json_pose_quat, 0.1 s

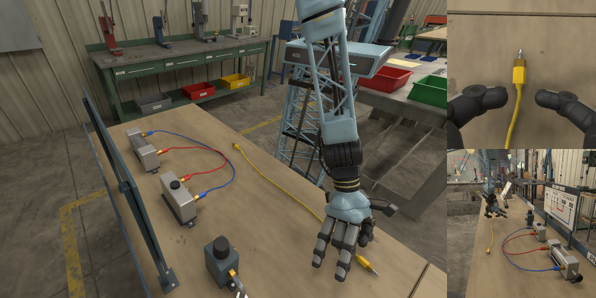R 620 408 883, 22 48 -85, 95 -30 7, 31, tips 0 -28 158, 30 122 159, 0 26 160, -30 125 157. Base. Camera 1070 328 1439, -60 -53 -60, -66 75 -1
{"arm": {"position": [0.620, 0.408, 0.883], "rotation": [0.133, -0.770, -0.576, -0.241], "gripper": 0.031, "thumb": [0.000, -0.028, 0.158], "index": [0.030, 0.122, 0.159], "middle": [0.000, 0.026, 0.160], "ring": [-0.030, 0.125, 0.157]}, "base": [0.000, 0.000, 0.000]}

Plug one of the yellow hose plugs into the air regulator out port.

{"arm": {"position": [0.621, 0.411, 0.869], "rotation": [0.132, -0.772, -0.573, -0.241], "gripper": 0.022, "thumb": [0.000, -0.024, 0.158], "index": [0.030, 0.124, 0.157], "middle": [0.000, 0.022, 0.160], "ring": [-0.030, 0.124, 0.158]}}
